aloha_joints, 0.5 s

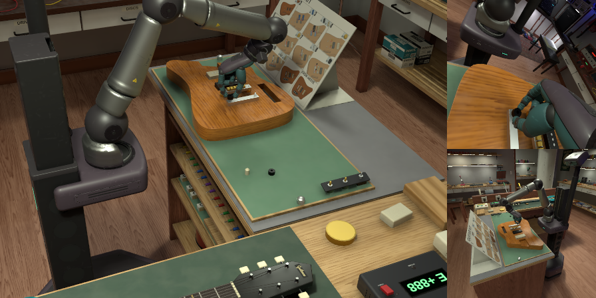R joints -5 30 -4 81 20 103 -152, 454 63 949, -1 0 -100, -88 47 1, 5, tips 15 32 124, 16 61 125, 7 44 68, -10 41 60, -21 40 54. Torso joints 558. Base. Camera -184 -1321 1831, 33 74 -58, 92 -39 2
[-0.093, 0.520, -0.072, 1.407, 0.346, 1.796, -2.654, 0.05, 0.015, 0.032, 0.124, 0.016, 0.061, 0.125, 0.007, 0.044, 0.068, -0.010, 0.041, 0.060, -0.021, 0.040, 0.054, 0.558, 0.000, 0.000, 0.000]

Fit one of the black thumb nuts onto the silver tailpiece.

[-0.092, 0.525, -0.072, 1.410, 0.346, 1.788, -2.657, 0.00, 0.015, 0.036, 0.123, 0.016, 0.057, 0.124, 0.007, 0.044, 0.068, -0.010, 0.042, 0.059, -0.021, 0.040, 0.054, 0.558, 0.000, 0.000, 0.000]
